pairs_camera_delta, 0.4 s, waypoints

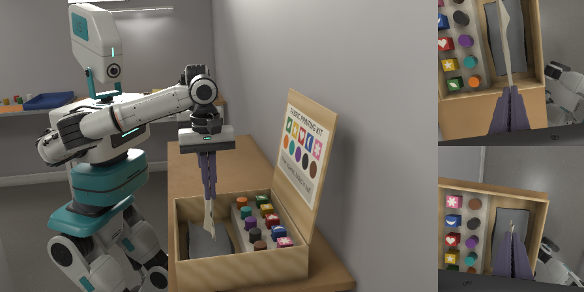R -22 117 927, 5 94 33, -99 9 -10, 2. L -49 50 1122, 5 94 33, -99 9 -11, 2. Base. Camera 642, -5 -94 -33

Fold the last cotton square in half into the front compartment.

R: position x=+16 y=+24 z=+3 rotation rx=-0.2 ry=-0.7 rz=-0.3 grip=+3 | L: position x=+16 y=+24 z=+3 rotation rx=+0.0 ry=-0.4 rz=+0.1 grip=+2 | base forward=+0 left=+0 turn_left=+0.0
